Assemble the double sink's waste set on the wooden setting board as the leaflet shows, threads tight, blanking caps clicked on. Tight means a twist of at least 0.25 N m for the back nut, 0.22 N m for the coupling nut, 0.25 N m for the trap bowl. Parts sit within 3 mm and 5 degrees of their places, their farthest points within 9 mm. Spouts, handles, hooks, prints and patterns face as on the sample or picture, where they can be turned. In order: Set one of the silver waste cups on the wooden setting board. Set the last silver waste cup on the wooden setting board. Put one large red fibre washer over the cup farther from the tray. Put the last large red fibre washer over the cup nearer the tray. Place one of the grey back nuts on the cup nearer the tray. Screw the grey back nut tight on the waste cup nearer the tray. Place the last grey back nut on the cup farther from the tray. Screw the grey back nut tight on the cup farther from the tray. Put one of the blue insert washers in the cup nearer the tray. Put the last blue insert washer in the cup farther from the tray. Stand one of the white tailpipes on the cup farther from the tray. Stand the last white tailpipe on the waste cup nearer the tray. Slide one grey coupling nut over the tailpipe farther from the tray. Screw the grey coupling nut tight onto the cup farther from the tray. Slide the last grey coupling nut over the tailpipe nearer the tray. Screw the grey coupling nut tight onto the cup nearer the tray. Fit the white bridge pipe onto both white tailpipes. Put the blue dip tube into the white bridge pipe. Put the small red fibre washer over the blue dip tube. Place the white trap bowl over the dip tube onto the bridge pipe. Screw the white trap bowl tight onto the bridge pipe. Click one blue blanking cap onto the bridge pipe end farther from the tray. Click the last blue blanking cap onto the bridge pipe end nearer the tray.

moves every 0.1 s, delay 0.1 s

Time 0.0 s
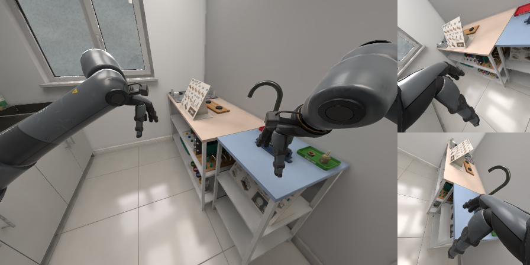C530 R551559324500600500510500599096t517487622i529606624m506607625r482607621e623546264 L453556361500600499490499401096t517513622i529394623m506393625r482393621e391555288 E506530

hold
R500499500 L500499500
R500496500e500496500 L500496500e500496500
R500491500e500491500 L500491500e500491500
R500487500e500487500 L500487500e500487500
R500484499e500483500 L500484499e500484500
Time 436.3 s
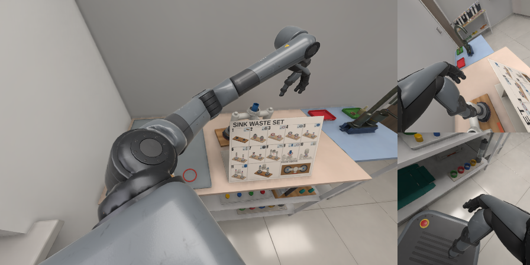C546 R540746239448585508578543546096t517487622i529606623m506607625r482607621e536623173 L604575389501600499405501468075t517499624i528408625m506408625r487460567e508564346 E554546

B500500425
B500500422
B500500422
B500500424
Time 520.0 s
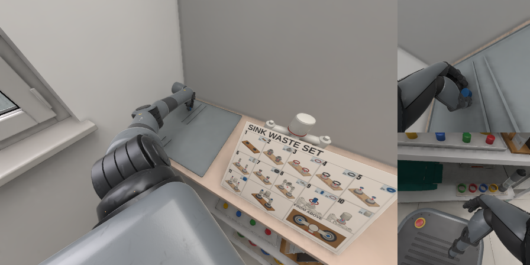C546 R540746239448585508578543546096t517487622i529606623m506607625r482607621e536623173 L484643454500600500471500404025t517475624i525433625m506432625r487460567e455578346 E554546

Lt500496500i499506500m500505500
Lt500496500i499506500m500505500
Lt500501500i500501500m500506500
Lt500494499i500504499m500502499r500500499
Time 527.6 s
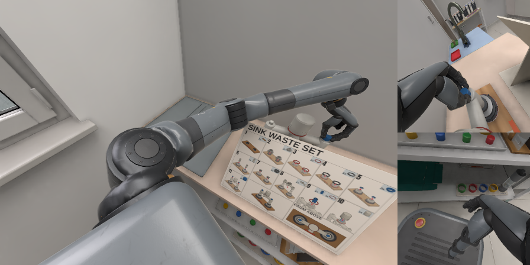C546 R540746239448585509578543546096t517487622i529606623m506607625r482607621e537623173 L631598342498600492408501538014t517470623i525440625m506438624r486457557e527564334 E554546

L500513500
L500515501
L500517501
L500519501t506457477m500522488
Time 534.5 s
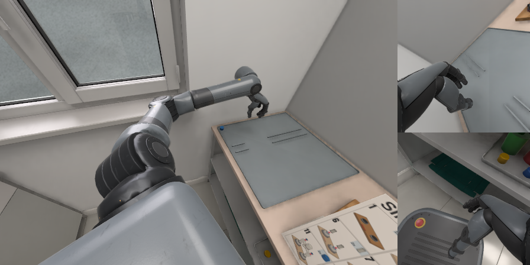C546 R540746239448585508578543546096t517487622i529606623m506607625r482607621e536623173 L570610390495600505402497480037t517480624i526427625m506427625r487459566e464572350 E554546

L462525515509491502500
L462525515509491502500
L462525515509491502500
L464524514509491502500
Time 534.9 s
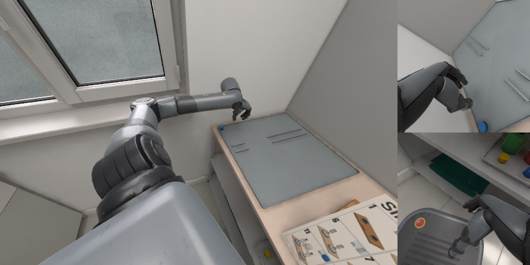C546 R540746239448585508578543546096t517487622i529606623m506607625r482607621e536623173 L553621397491598517406497466037t517480624i526427625m506427625r487459566e450572346 E554546

L466525513508492502500
L475525510507494501500
L485523506505496500500
L494518503
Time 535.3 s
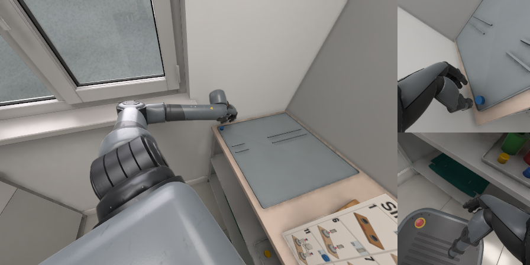C546 R540746239448585508578543546096t517487622i529606623m506607625r482607621e536623173 L540631403487595527410500456037t517480624i526427625m506427625r487459566e443574342 E554546

L499512501501499500500
L501506500
hold
hold
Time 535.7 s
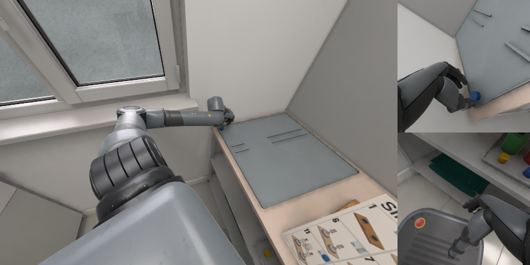C546 R539746239448585508578543546096t517487622i529606623m506607625r482607621e536623173 L539636403486595528411500455037t517480624i526427625m506427625r487459566e443576342 E554546

hold
hold
L498506499
L496511498
L497514499
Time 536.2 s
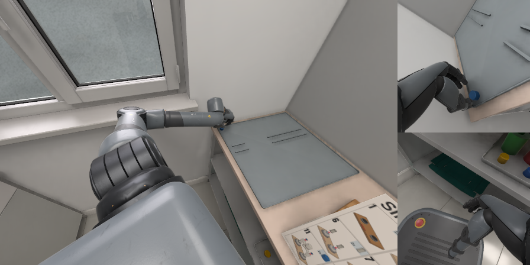C546 R539746239448585508578543546096t517487622i529606623m506607625r482607621e536623173 L538638403486595528411500455037t517480624i526427625m506427625r487459566e443577341 E554546

L499512500
L500508500
L500504500
L500502500
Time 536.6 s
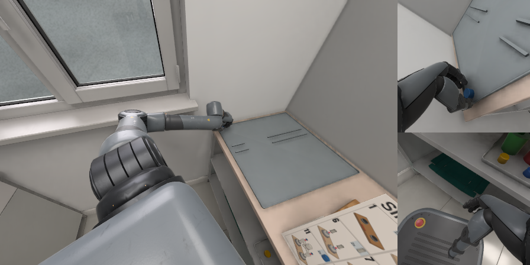C546 R539746239448585508578543546096t517487622i529606623m506607625r482607621e536623173 L538642403486595528411500455037t517480624i526427625m506427625r487459566e443579340 E554546

hold
hold
Lt500497500i500504500m500503500
Lt500495500i499506500m500506500
Lt500495500i499506500
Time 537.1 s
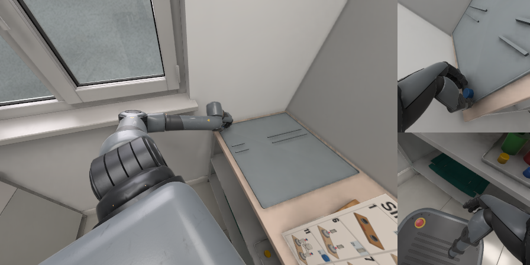C546 R539746239448585508578543546096t517487622i529606623m506607625r482607621e536623173 L538642403486595528411500455031t517478624i526430625m506429625r487459566e444580340 E554546

Lt500495500i499506500m500506500
Lt500496500m500505500
Lt500496500
Lt500498499i500502499m500502499
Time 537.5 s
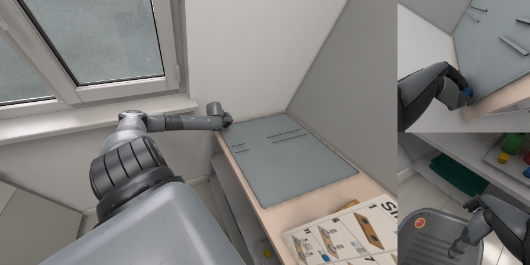C546 R540746239448585508578543546096t517487622i529606623m506607625r482607621e536623173 L538642403486595528411500455020t517473624i525436625m506436625r487459566e443580340 E554546

Lt500494499i500506499m500503499r500500499
L501500499t500494499m500503499r500500497
L506500497t500496499i500504499m500501499
L511500495t501497499m500501500r500500497
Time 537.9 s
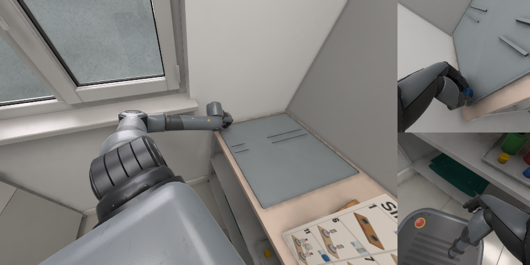C546 R540746239448585508578543546096t517487622i529606623m506607625r482607621e536623173 L539642402486595528411500455016t516471623i525438625m506438624r487459564e444580341 E554546

L514500495r500500497
L516500494
L515500494
L515499494
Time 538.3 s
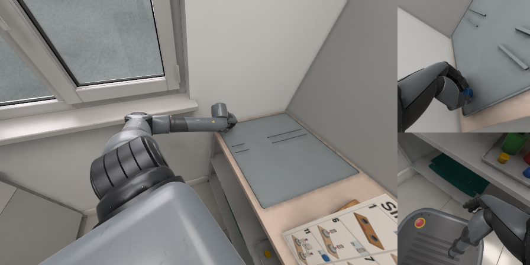C546 R540746239448585508578543546096t517487622i529606623m506607625r482607621e536623173 L545642400486595528411500455017t517471623i525438625m506439624r487459561e449583341 E554546

L515500494
L515500494
L515500494
L513500495
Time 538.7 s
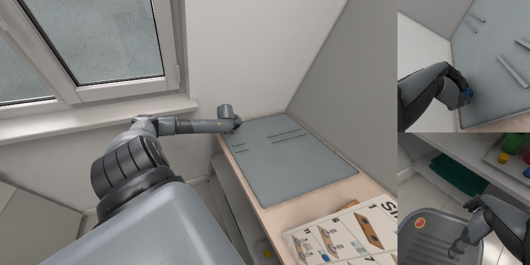C546 R539746239448585508578543546096t517487622i529606623m506607625r482607621e536623173 L552642397486595528411500455017t517471623i525438625m506439624r487459561e453586342 E554546

L508500497
hold
hold
hold
hold
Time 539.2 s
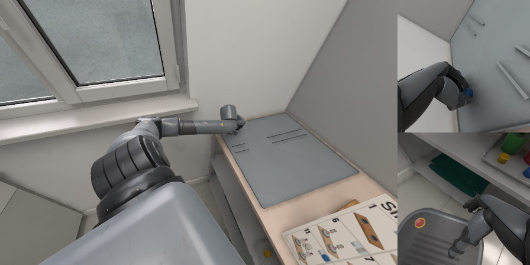C546 R539746239448585508578543546096t517487622i529606623m506607625r482607621e536623173 L554642397486595528411500455016t517471623i525438625m506439624r487459561e455587342 E554546

hold
L499500501
hold
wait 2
Lt501498500i500501500
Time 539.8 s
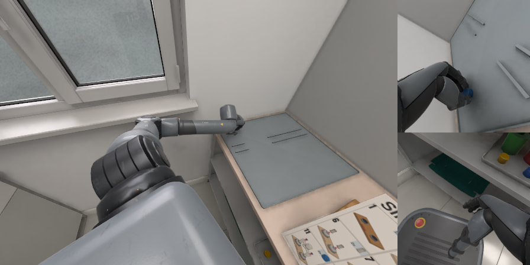C546 R540746239448585508578543546096t517487622i529606623m506607625r482607621e536623173 L554642397486595528411500455016t517471623i525438625m506439624r487459561e455587342 E554546

Lt500499500i500501500
Lt500501500i500499500m500499500
Lt500502500i500498500m500498500
Lt500503500i500497500m500497500
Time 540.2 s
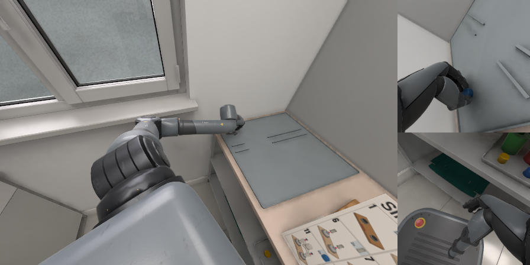C546 R540746239448585508578543546096t517487622i529606623m506607625r482607621e536623173 L554642397486595528411500455019t517472623i525436625m506438624r487459561e455587342 E554546

Lt500503500i500497500m500496500
Lt500508500i501491500m500490500r500500502
Li501491500m500490501r500500504
hold
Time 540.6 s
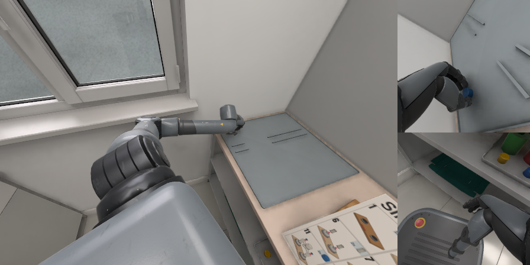C546 R540746239448585508578543546096t517487622i529606623m506607625r482607621e536623173 L554642397486595528411500455034t517479623i526428625m506429624r487459563e455587342 E554546

Lm500496500r500500503
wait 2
Lr500500501
hold
L500501500497500499500
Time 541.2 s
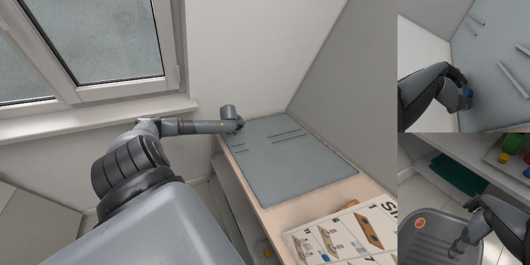C546 R540746239448585508578543546096t517487622i529606623m506607625r482607621e536623173 L554642397486595528411500455040t517481623i526425625m506425624r487459566e455587342 E554546

L500501501492500497500
L499500503489500495500e498491504
L499501504487500494500
L499501503487500493500
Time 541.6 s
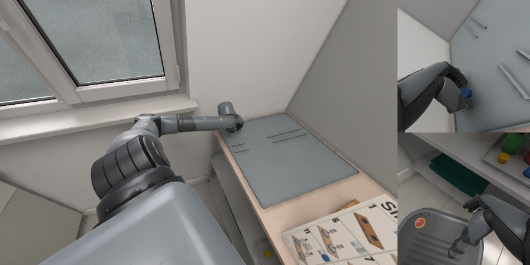C546 R540746239448585508578543546096t517487622i529606623m506607625r482607621e536623173 L554643397493599514411499455040t517481623i526425625m506425624r487459567e455584343 E554546

L499501503488500493500
L499501502491500495500
L500500501495500498500
hold
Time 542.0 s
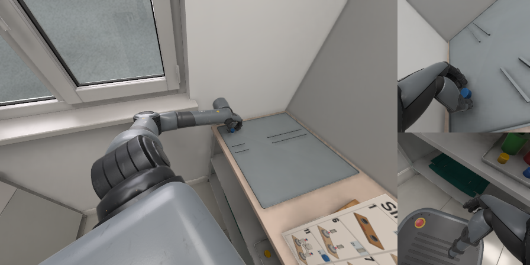C546 R540746239448585508578543546096t517487622i529606623m506607625r482607621e536623173 L554644397500600500411500455040t517481623i526425625m506425624r487459567e455583344 E554546

hold
L499500500500500500500
hold
hold
hold
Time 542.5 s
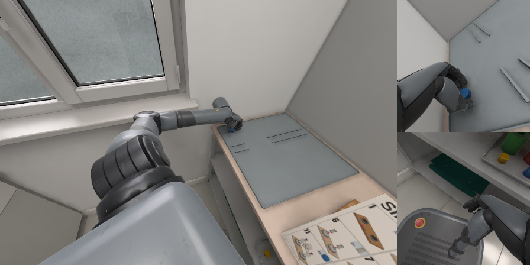C546 R540746239448585508578543546096t517487622i529606623m506607625r482607621e536623173 L554644398500600500411500455040t517481623i526425625m506425624r487459567e455583344 E554546

Lt500495500i499506500m500504500
hold
Li499506500m500504500
Lt500496500i499506499m500504500
Li499506499m500504500
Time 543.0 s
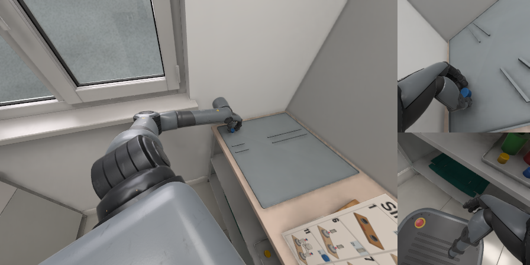C546 R540746239448585508578543546096t517487622i529606623m506607625r482607621e536623173 L553644398500600500411500455029t517476623i525432625m506430624r487459567e455583344 E554546

Lt500497500i499505500m500504500
Lt500496500i500504500m500504500
Lt500496500i500504500m500504500
Lt500496500i500505500m500504500
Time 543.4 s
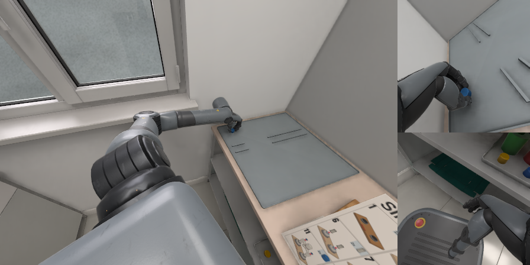C546 R540746239448585508578543546096t517487622i529606623m506607625r482607621e536623173 L553644398500600500411500455020t517473624i525438625m506435624r487459567e455583344 E554546

Lt500501500i500499500m500504500
Li500499500m500505500
Lt501490498i500505499m500503499r500500499
Lt502481495i499510497m500505497r500500497
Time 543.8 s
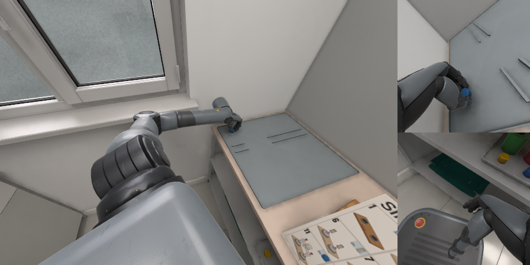C546 R540746239448585508578543546096t517487622i529606623m506607625r482607621e536623173 L554644398500600500411500455019t517474624i525438625m506438625r487459566e455583344 E554546

Lt501484496i499508498m500503498
L502493498t502484495i499508497m500506497r500500497
L505481494500501500500t502484495r500500497
L512474485500504500500i499509497
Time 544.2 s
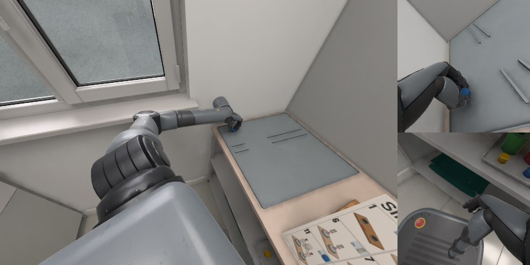C546 R540746239448585508578543546096t517487622i529606623m506607625r482607621e536623173 L555640396500600500410500456016t516470623i525439625m506437624r487459563e454582344 E554546

L522476471500507500500t502485496r500500497
L529480462500508500500m500507497r500500497
L532482459500508500500
L533483459500509500500t503482495i499510497m500508497r500499497
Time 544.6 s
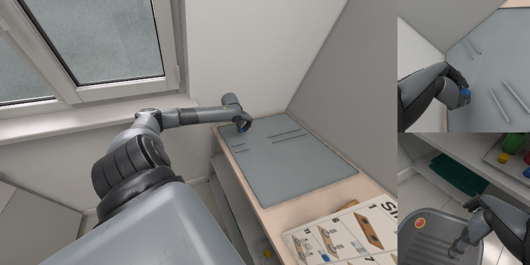C546 R540746239448585508578543546096t517487622i529606623m506607625r482607621e536623173 L566631382500600500406500466016t516471623i525439625m506437624r487459559e458581345 E554546

L533483458500509500500t502484495i499509497m500507497
L532483458500509500500
L532483458499509500500t502485496r500499499
L532483459499509500500
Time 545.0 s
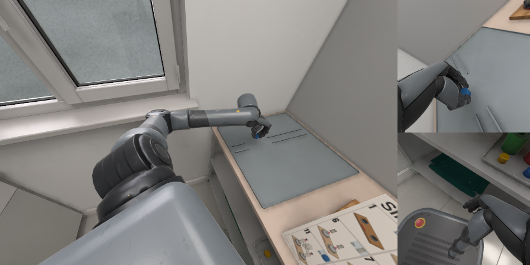C546 R540746239448585508578543546096t517487622i529606623m506607625r482607621e536623173 L580623364500600500402500479016t516471623i525439625m506437624r487458557e468583346 E554546

L532483459500509500500
L532483458500509500500
L533483458500509500500
L533483459500509499500
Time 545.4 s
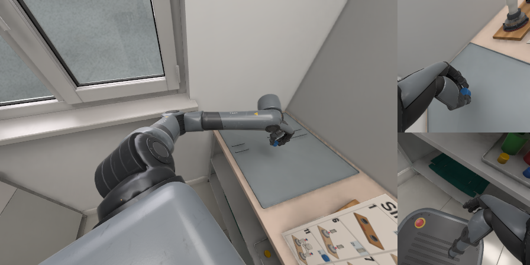C546 R540746239448585508578543546096t517487622i529606623m506607625r482607621e536623173 L594616346499600500400499492016t516471623i525439625m506437624r486458557e482584346 E554546

L532482459500509499500
L532483458500508500500
L532483458500508500500
L533483458499509500500
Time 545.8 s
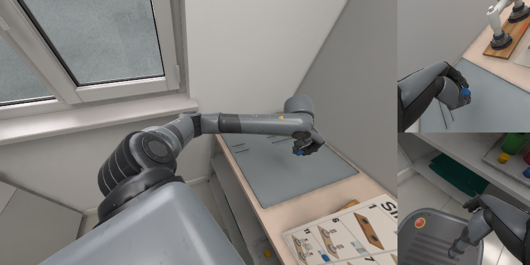C546 R540746239448585508578543546096t517487622i529606623m506607625r482607621e536623173 L609609328500600500400500505016t516471623i525439625m506437624r486458557e499583343 E554546

L532483459499509500500e539488489
L532483459500509500500
L532482459500509499500t503483495
L532482458500509499500t503484496m500506498
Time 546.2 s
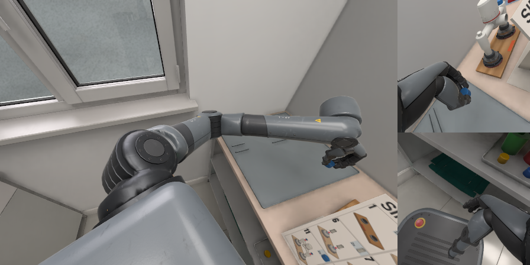C546 R540746239448585508578543546096t517487622i529606623m506607625r482607621e536623173 L623601310499600500402499519016t516471623i525439625m506437624r486458557e516577337 E554546

L532483458500509499500t503482494i499510496m500507497
L532483458500508500500t503480494i499511496m500508497
L532483458500508500500t503478492i499513495m500509496
L532483458500509499500
